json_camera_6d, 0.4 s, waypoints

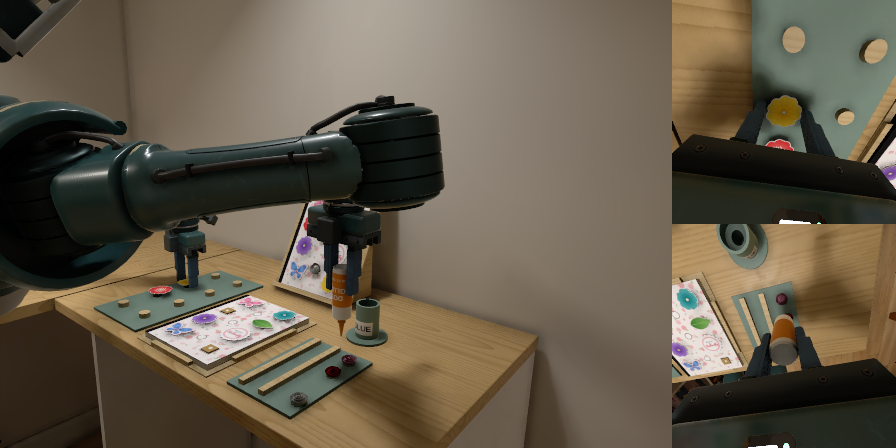R 10 95 779, -1 97 23, 78 16 -61, 30. L -354 131 1167, -2 97 23, 70 17 -69, 49. Base. Camera 419, 2 -97 -23
{"right": {"position": [0.010, 0.095, 0.779], "rotation": [0.631, -0.173, 0.756, 0.775, 0.160, -0.611], "gripper": 0.030}, "left": {"position": [-0.354, 0.131, 1.167], "rotation": [0.716, -0.148, 0.682, 0.698, 0.174, -0.694], "gripper": 0.049}, "base": [0.000, 0.000, 0.000]}

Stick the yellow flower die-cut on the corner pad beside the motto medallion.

{"right": {"position": [0.010, 0.095, 0.778], "rotation": [0.632, -0.172, 0.756, 0.775, 0.161, -0.611], "gripper": 0.025}, "left": {"position": [-0.352, 0.126, 1.163], "rotation": [0.716, -0.148, 0.682, 0.698, 0.175, -0.694], "gripper": 0.043}, "base": [0.000, 0.000, 0.000]}
